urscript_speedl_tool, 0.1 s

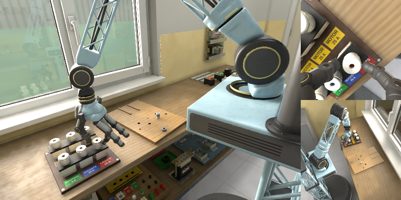R -250 451 620, 1 100 -1, 98 -1 -21, 47, tips 0 -36 176, 30 125 157, 0 34 178, -30 124 157. Camera 544, -2 41 91, 100 5 0

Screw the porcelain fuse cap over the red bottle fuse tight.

speedl(in_tool([0.008, 0.004, 0.001, 0.00, 0.00, -0.04]), a=5)
rq_move(192)
set_thumb([0.000, 0.091, 0.001])
set_index([0.000, 0.000, 0.000])
set_middle([0.000, -0.067, 0.020])
set_ring([0.000, 0.000, 0.000])
